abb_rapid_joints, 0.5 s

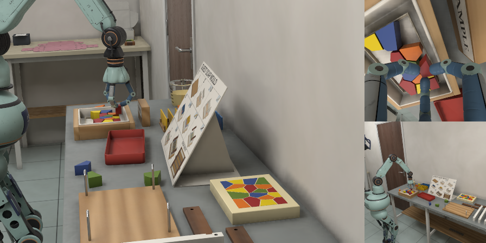R joints 24 32 110 3 35 31, 422 -192 78, -1 0 -100, 54 -84 0, 19, tips 0 -19 132, 16 8 133, -14 8 133. Torso joints 308. Base. Camera 185 -2310 586, 21 94 -26, 97 -23 -3
MoveAbsJ [23.8,31.6,109.5,3.2,34.6,31.1], vmax, fine, tool0;
g_MoveTo 18.9;
Set_thumb [0.0,-18.5,132.5];
Set_index [15.6,7.7,132.6];
Set_middle [-14.5,7.9,132.6];
Set_torso [307.9];
Set_base [0.0,0.0,0.0];

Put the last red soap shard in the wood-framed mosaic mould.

MoveAbsJ [24.0,33.2,110.5,3.5,32.0,30.5], vmax, fine, tool0;
g_MoveTo 4.0;
Set_thumb [0.0,-15.4,130.6];
Set_index [11.3,5.2,129.7];
Set_middle [-9.7,5.0,129.0];
Set_base [0.0,-0.1,0.0];
